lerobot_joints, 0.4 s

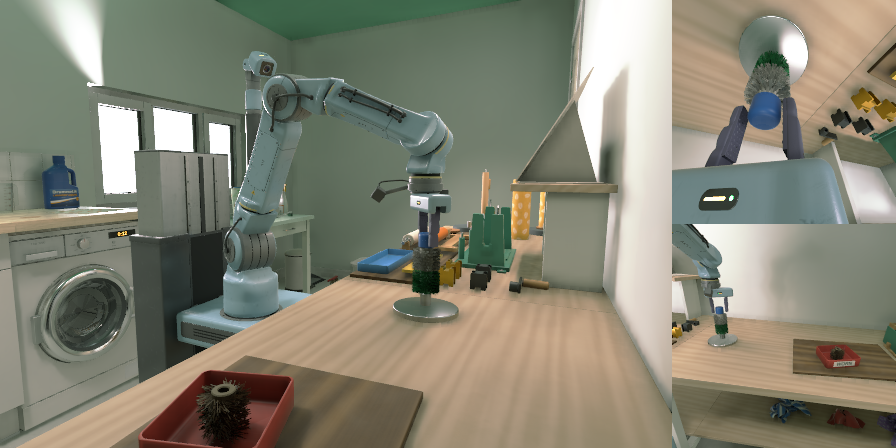R joints 24 22 23 95 -31 77 -56, 543 -59 969, 0 0 -100, -59 81 0, 42. Torso joints 387. Camera 748 -856 1091, -45 89 -12, 89 45 0
{"j1.pos": 24.3, "j2.pos": 21.7, "j3.pos": 23.4, "j4.pos": 95.0, "j5.pos": -31.2, "j6.pos": 76.8, "j7.pos": -56.2, "grip.pos": 58, "t1.pos": 386.8}

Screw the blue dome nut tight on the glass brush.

{"j1.pos": 32.9, "j2.pos": 22.1, "j3.pos": 32.7, "j4.pos": 96.3, "j5.pos": -34.8, "j6.pos": 77.0, "j7.pos": -101.9, "grip.pos": 58, "t1.pos": 386.4}
